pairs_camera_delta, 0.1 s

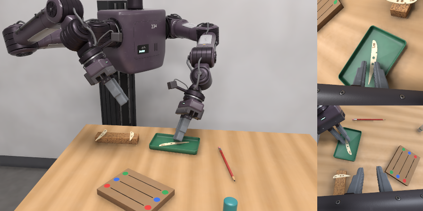R -99 -17 777, 56 81 16, 0 19 -98, 26. L 63 100 904, -37 91 -15, -26 5 96, 15. Camera 442, 0 -93 -36

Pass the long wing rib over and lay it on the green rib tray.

L: position x=+4 y=-13 z=+0 rotation rx=+0.0 ry=-0.1 rz=+0.0 grip=+9
